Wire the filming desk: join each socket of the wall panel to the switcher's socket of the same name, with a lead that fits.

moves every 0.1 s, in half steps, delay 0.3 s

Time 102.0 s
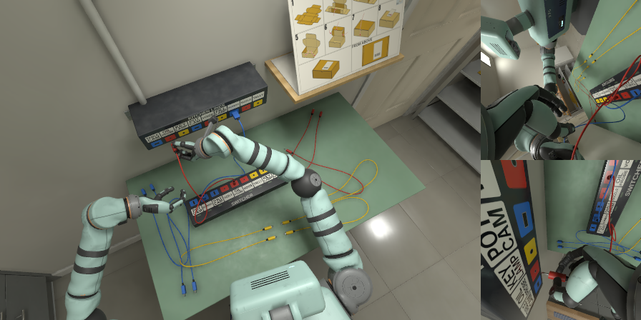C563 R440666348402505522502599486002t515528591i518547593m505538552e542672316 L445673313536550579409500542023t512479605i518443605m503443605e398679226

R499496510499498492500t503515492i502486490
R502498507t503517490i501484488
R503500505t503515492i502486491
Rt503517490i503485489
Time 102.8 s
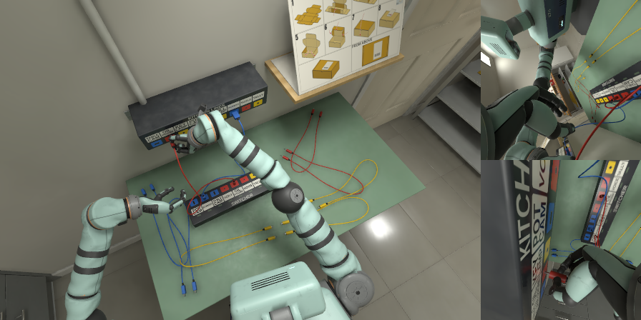C563 R438666352403518517516598486002t515528591i516547593m505537553e528665304 L445673313536550579409500542023t512479605i518443605m503443605e398679226

hold
hold
hold
hold
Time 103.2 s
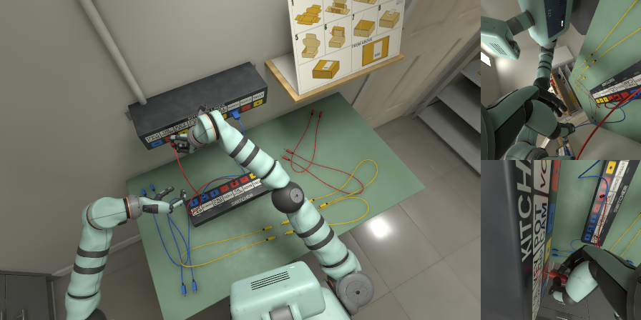C563 R438665352403518517516598486002t515528591i515547593m505537553e528665304 L445673313536550579409500542023t512479605i518443605m503443605e398679226

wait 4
R509502495 L505498497 B501501500
R512502492 L511498493 B504502500
R516500487 L515498489 B507503500
R520500485 L516498487 B509504500
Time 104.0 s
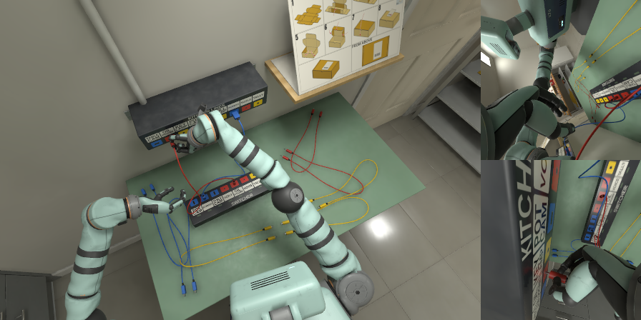C563 R439665352403518517516598486002t515528591i515547593m505537553e529665305 L445673313536550579409500542023t512479605i518443605m503443605e397679226

R524500484 L520496485 B511505500
R525500482 L523496482 B512506500
R523500482 L523498482 B512506500
R521500484 L521496484 B511505500
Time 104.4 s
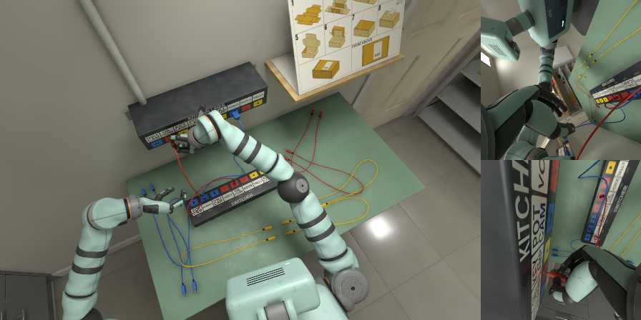C563 R439665352403518517516598487002t515528591i515547593m505537553e534666314 L445673313536550579409500542023t512479605i518443605m503443605e394679227

R522500487 L519496487 B510505500
R516500490 L516498490 B507504500
R511500493 L511498493 B505502500
L507496495
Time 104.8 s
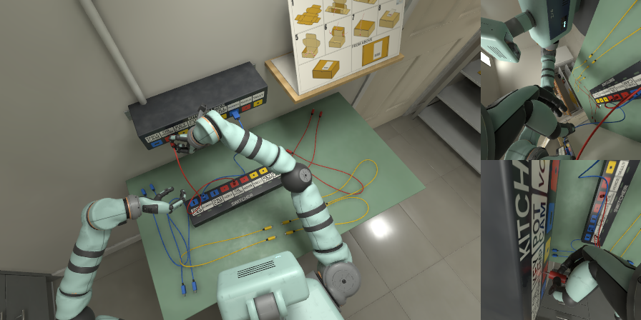C563 R439666352403518517516598487002t515528591i515547593m505537553e537667321 L445673313536550579409500542023t512479605i518443605m503443605e389679228

hold
hold
hold
hold
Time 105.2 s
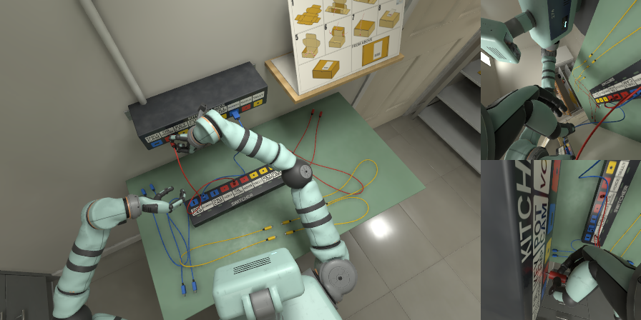C563 R439666352403518517516598486002t515528591i515547593m505537553e538667323 L445673313536550579409500542023t512479605i518443605m503443605e387679229

R503498500500500500500
R502498501t505526481i506477480
R500498506t504527480i506477479
R499498510
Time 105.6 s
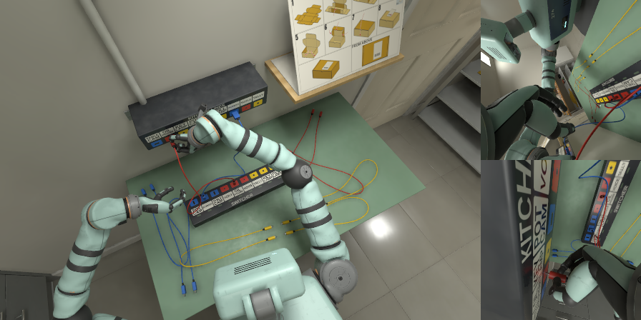C563 R439666352403518517516598487002t515528591i515547593m505537553e537667323 L445673313536550579409500542023t512479605i518443605m503443605e387679229

R497498513
R496498515i507476478
R496500517
R493500520t507524482i507475477
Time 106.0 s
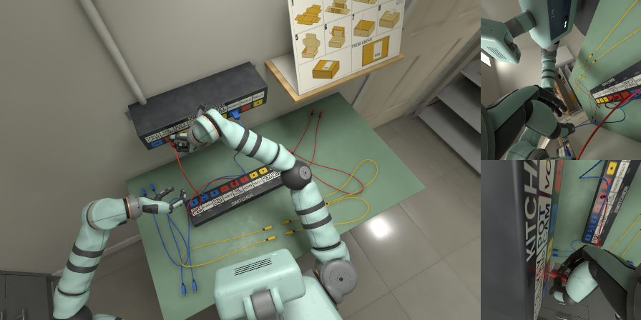C563 R438665353403518517516598486001t514529590i515548593m505537553e536667322 L445673313536550579409500542023t512479605i518443605m503443605e388679229

R492500522
R493500518
Rt506523483
R498500512
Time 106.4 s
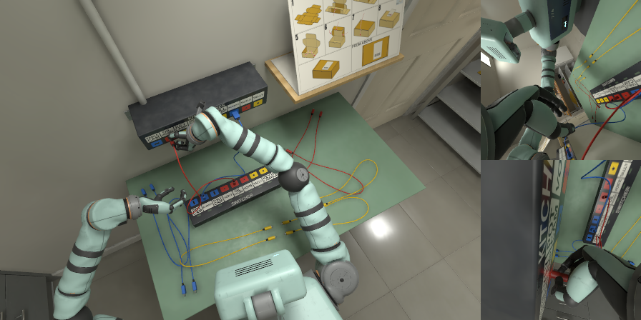C563 R437665354403518517516598486000t513530589i515549593m505537553e534666321 L445673313536550579409500542023t512479605i518443605m503443605e388679229

R502500504
R504500501
hold
hold
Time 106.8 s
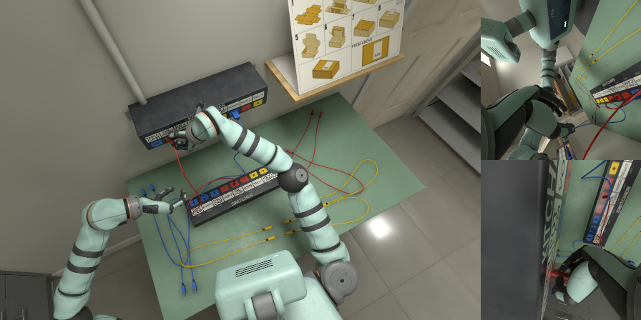C563 R437665354403518517516598486000t513531589i515549593m505537553e534666321 L445673313536550579409500542023t512479605i518443605m503443605e388679229

hold
R502500501
R504498498
hold
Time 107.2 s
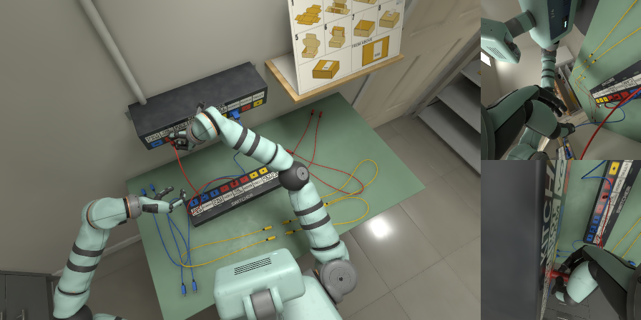C563 R437665354403518517516598487000t513530589i515549593m505537553e535666321 L445673313536550579409500542023t512479605i518443605m503443605e387679229

hold
hold
hold
hold
hold
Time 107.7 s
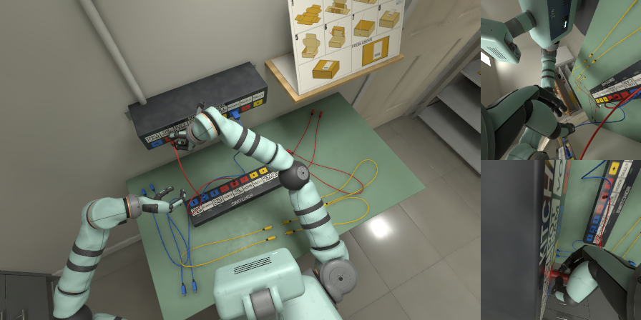C563 R437665354403518517516598487000t513530590i515549593m505537553e535666322 L445673313536550579409500542023t512479605i518443605m503443605e388679229

hold
Rt504518489i505480486
Rt501506497i501493497
Rt500499500i500501500
Rt500499500
R503496497t501498500i500502500
Rt501497500i500502500
Rt500494500i499507499m500500502
Rt500493501i499509498m500500505
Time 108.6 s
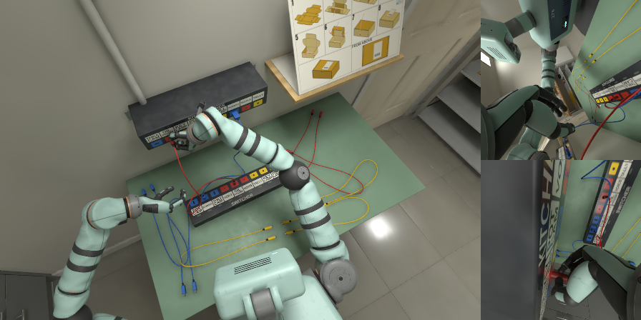C563 R438665354403518517516598486003t513529590i515551593m505537553e535666322 L445673314536550579409500542023t512479605i518443605m503443605e388679229

Rt500495500i499506498
Rt501497500i500502499m500500505
Rt501499500i500499500m500500504
Rm500499504
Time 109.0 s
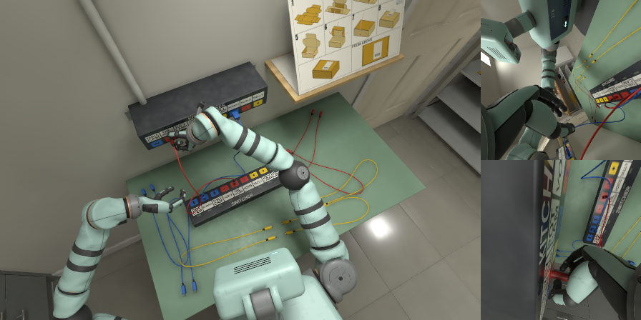C563 R438665354403518517516598486013t513522590i514558592m505537557e535666322 L445673314536550579409500542023t512479605i518443605m503443605e388679229

hold
R510498498
R518496494m500500501
R530494486
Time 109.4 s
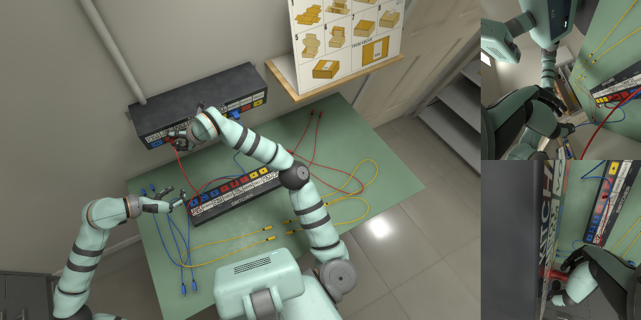C563 R437665354403518517516598486013t514522590i514558592m505537561e535666322 L445673314536550579409500542023t512479605i518443605m503443605e388679229

R540494474
R550494459
R552494447500498500500
R541498435
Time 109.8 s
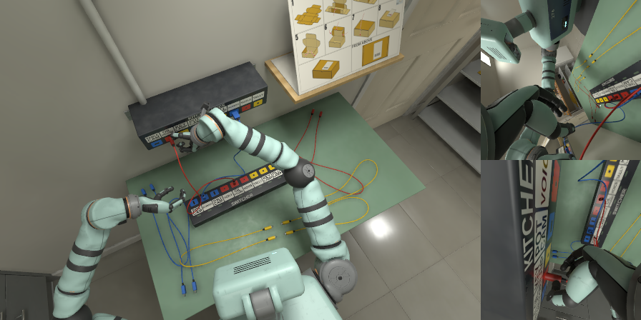C563 R443665351403518517516598486013t514522590i514558592m505536562e542667324 L445673314536550579409500542023t512479605i518443605m503443605e388679229

R527500424
R514502418
R503502422
R498502441
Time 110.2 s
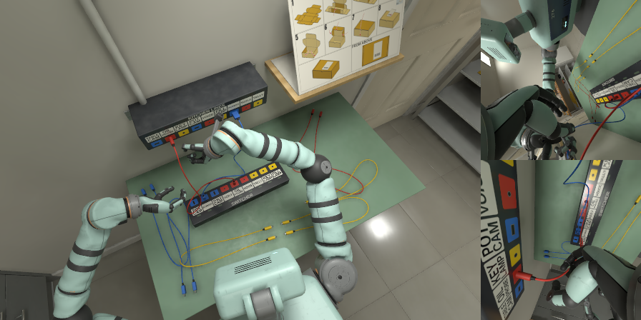C563 R452665338403517517515598487013t514522590i514558592m505536562e554667327 L445673314536550579409500542023t512479605i518443605m503443605e388679229

R498500462
R503498481
hold
hold
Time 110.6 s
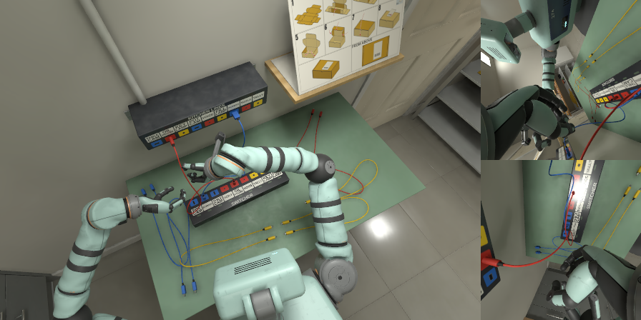C563 R452666325403518517516598487013t514522590i514558592m505536562e554666327 L445673313536550579409500542023t512479605i518443605m503443605e388679229

hold
B500499500
B498491500
B494477500
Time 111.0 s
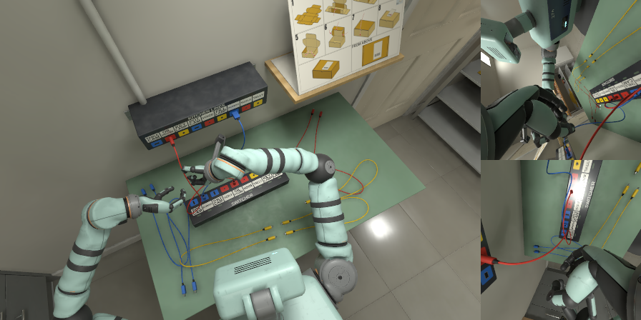C563 R452666324403518517516598487013t514522590i514558592m505536562e554666327 L445673314536550579409500542023t512479605i518443605m503443605e388679229

R513496500 B490464500
B487454500
B485448499
B485446499
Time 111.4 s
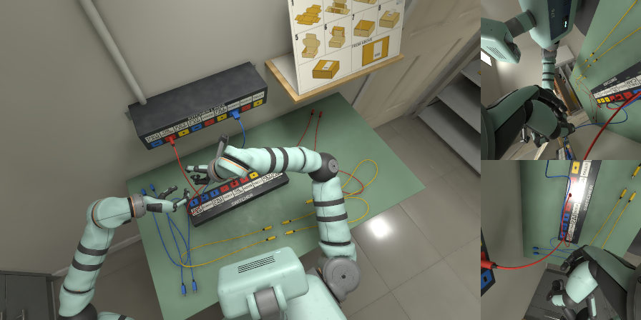C563 R460666326403518517516598487013t514522590i514558592m505536562e564666328 L453673315537550579409501542023t512479605i518443605m503443605e397679231

B487451500
R494498498500500500500 B489460500
B492472499
B496486500
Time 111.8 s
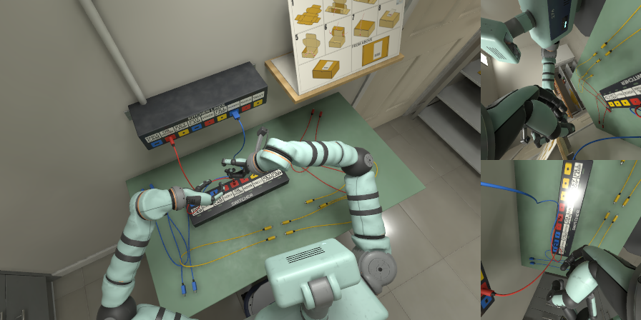C563 R486666330403517517515598486013t514522590i514558592m505536562e587666332 L479673320536550579409499542023t512479605i518443605m503443605e420679235

hold
hold
hold
hold
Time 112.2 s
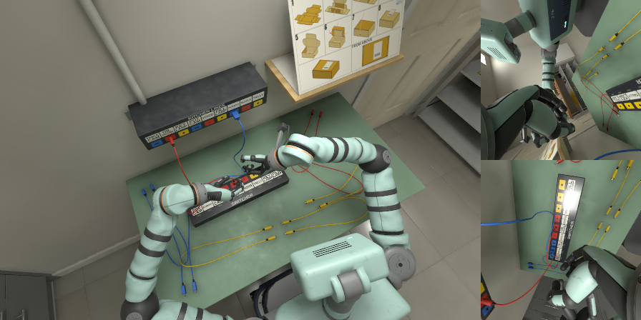C563 R493666332403518517515598486013t514522590i514558592m505536562e595666334 L486673321536550579409500542023t512479605i518443605m503443605e428679236

hold
hold
R501498498
hold
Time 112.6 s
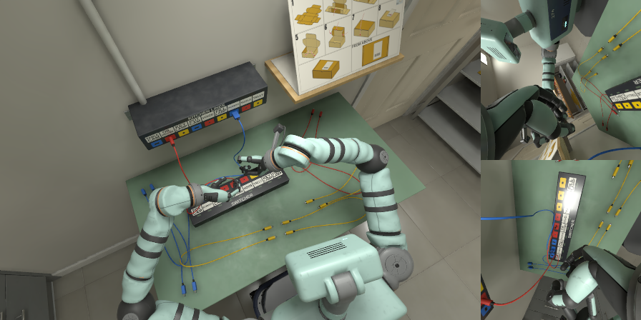C563 R493666332403518517515598486013t514522590i514558592m505536562e595666334 L486673321536550578409500542023t512479605i518443605m503443605e428679236

hold
R518502497504500495500
R537508497507502488500
R561514502512504479500
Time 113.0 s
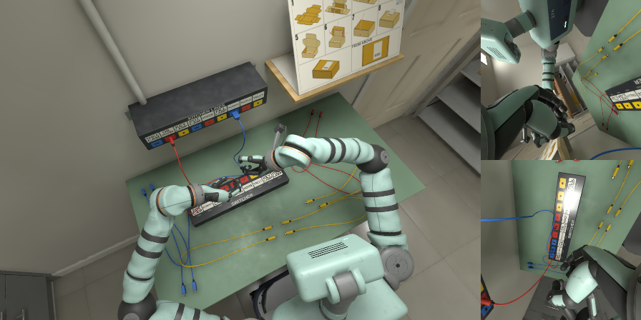C563 R493666332403518517516598486013t514522590i514558592m505536562e595666334 L486673321536550578409500542023t512479605i518443605m503443605e428679236

R584522508517504470500
R598528520518506466500
R605534531518506466500
R606536542518506466500
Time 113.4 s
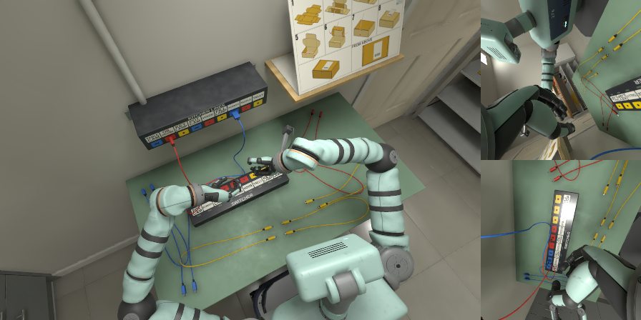C563 R506670333407530521530595495013t514522590i514558592m505536562e604662332 L486673321536550578409500542023t512479605i518443605m503443605e428679236

R604536551517506467500
R600534555516504469500
R596536560516504472500
R594536566516506472500
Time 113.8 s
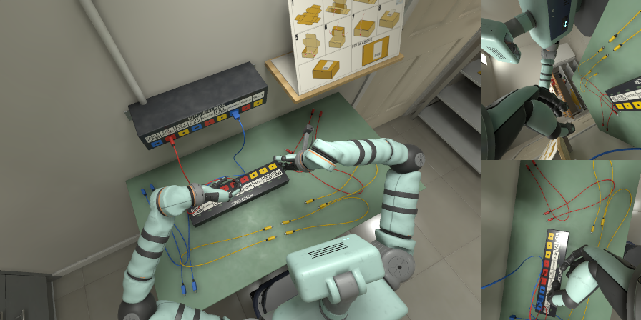C563 R529679342418548531552585506013t514522590i514558592m505536562e620660329 L486673321536550578409500542023t512479605i518443605m503443605e428679236

R591536569516506472500
R587538570515504473500
R584540574515504473500
R582540579515506473500
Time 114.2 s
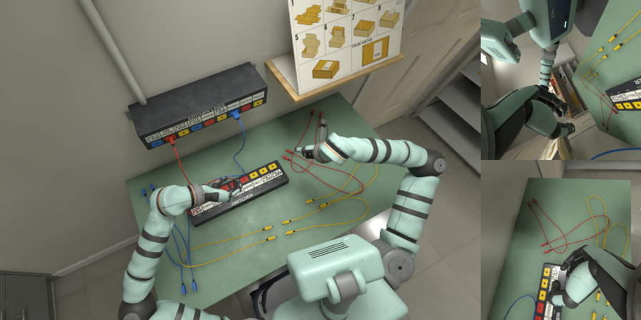C563 R549688357430560540569571514013t514522590i514558592m505536562e633662326 L486673321536550578409500542023t512479605i518443605m503443605e428679236

R580540582515506473500
R577540583516504474500
R573542585516504474500
R569544586516506474500
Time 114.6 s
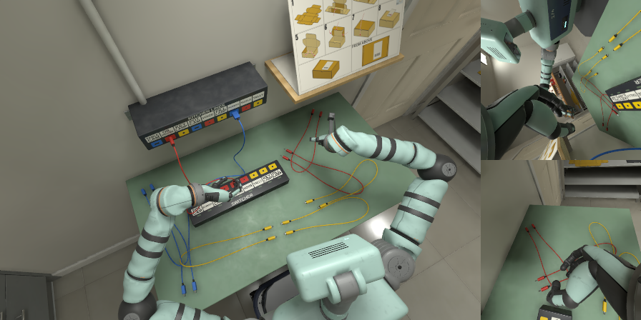C563 R568698375444567548582555518013t514522590i514558592m505536562e640666324 L486673321536550578409500542023t512479605i518443605m503443605e428679236

R564546588516506474500
R559546591516504474500
R554548595518504473500e470520527
R548550595518506473500
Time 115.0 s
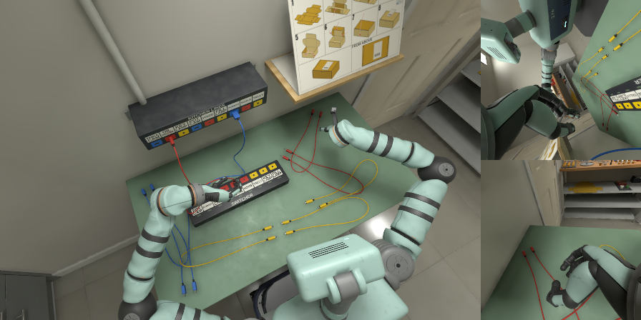C563 R583708395459571557591536521013t514522590i514558592m505536562e642671325 L486673321536550578409500542023t512479605i518443605m503443605e428679236

R542552596518504473500
R532558589516504474500
R521562580516504477500
R513562563511502483500
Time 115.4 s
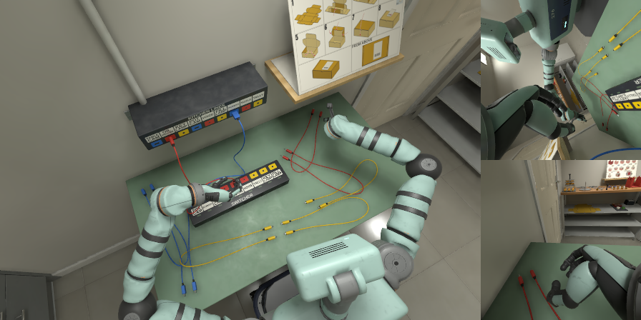C563 R594720417475570566597515521013t514522590i514558592m505536562e635676331 L486673321536550579409500542023t512479605i518443605m503443605e428679236

R505558541508500491500
R503542521507500495500e463526516
R502524507e473512511
R500506500
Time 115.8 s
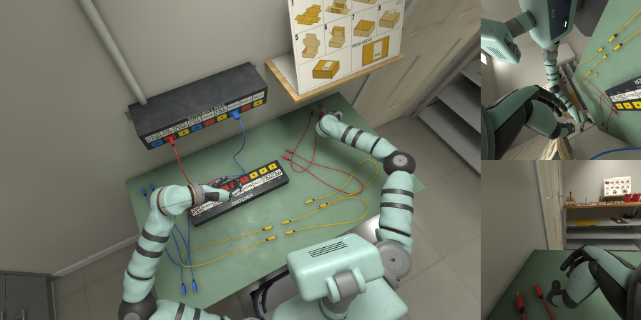C563 R597734432484568572598501520013t514522590i514558592m505536562e624686337 L486673321536550578409500542023t512479605i518443605m503443605e428679236

R500502497500500500500
R498498499
hold
hold
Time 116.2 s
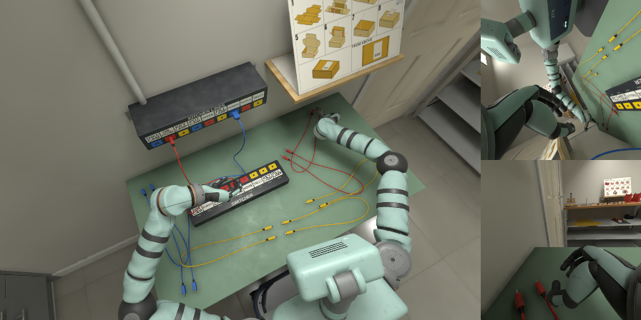C563 R598738433485567573598500520013t514522590i514558592m505536562e622687338 L486673321536550579409500542023t512479605i518443605m503443605e428679236

R498504506
R495514519500502500500
R489526535500504500500
R485536542
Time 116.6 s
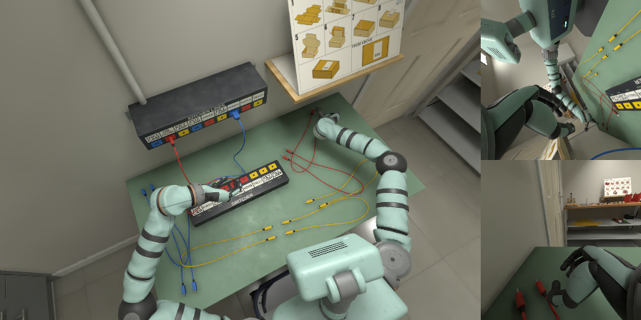C563 R597739434485567573598500520013t514522590i514558592m505536562e621688339 L486673321536550579409500542023t512479605i518443605m503443605e428679236

R487538534500502500500
R493532520
R498520509
R500510500501500498500
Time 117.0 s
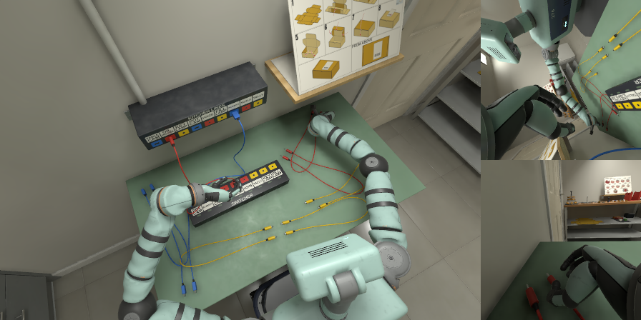C563 R594747442487568573598500517013t514522590i514558592m505536562e608698341 L486673321536550578409500542023t512479605i518443605m503443605e428679236

R501504496
hold
hold
hold
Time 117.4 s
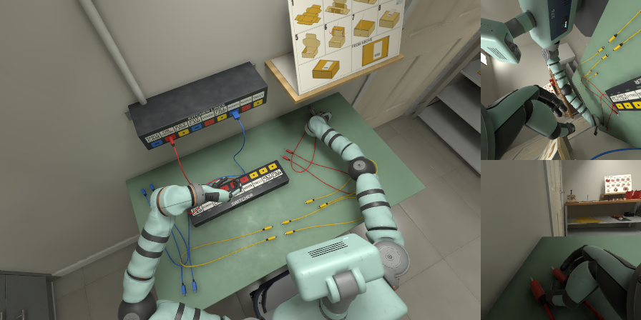C563 R594750444487567573599500517013t514522590i514558592m505536562e604703341 L486673321536550579409500542023t512479605i518443605m503443605e428679236

Rt500502500i500497500
Rt501505500i501495500
hold
Ri500495500
Rt499499500i500495500
Rt499497500i500495500
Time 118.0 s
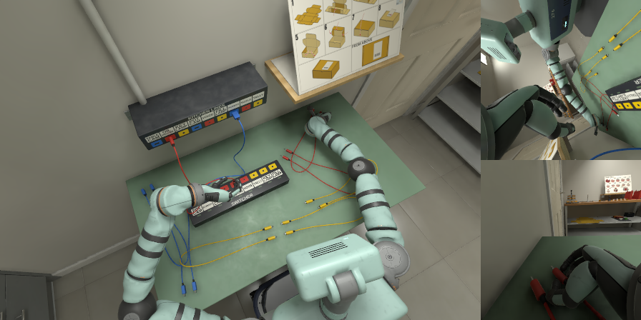C563 R594751444487567573599500517008t515525590i515554592m505536562e604703341 L486673321536550578409500542023t512479605i518443605m503443605e428679236

Ri501495500
Rt500502499i500497499
Rt500508497i501494496m500500498
Rt501510496i502493495m500500497
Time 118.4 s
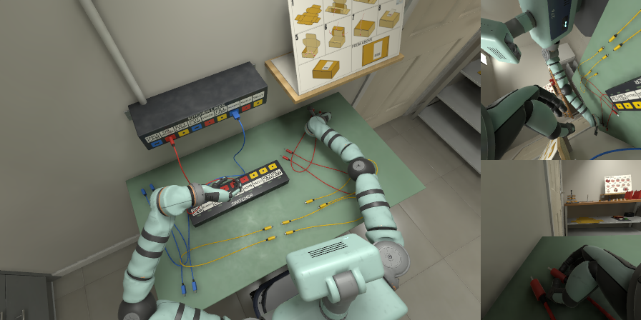C563 R594751444487567573599500517007t514524591i515550592m505536562e604703341 L486673321536550578409500542023t512479605i518443605m503443605e428679236

Rt501508497
Rt501511496i502491495m500500497
Rt501512495i501489494
Rt501513494i501488493m500500497
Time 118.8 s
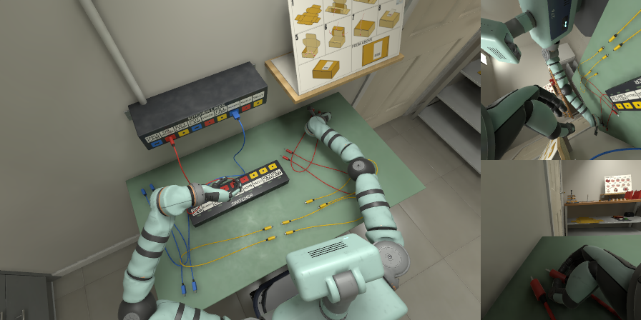C563 R594751444487567573599500517004t515526590i516548591m505537561e604703341 L486673321536550578409500542023t512479605i518443605m503443605e428679236

Rt502514494i501487492
Rt503515493i501486490m500500498
Rt503515493m500500498
Rt503517492i504484489m500500498
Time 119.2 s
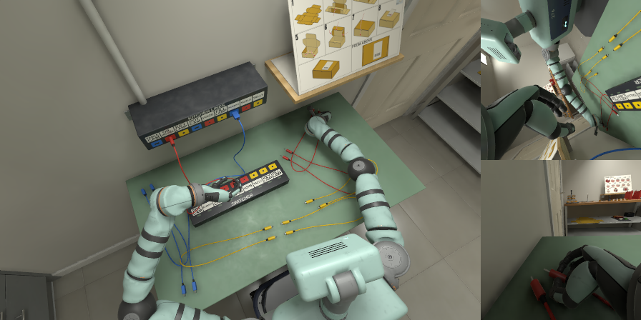C563 R594750444488567573599500517002t514527589i517547591m505537557e604703341 L486673321536550579409500542023t512479605i518443605m503443605e428679236

Rt503518491i504483488m500500498
Rm500500498
R501488496i504483487
R502478494
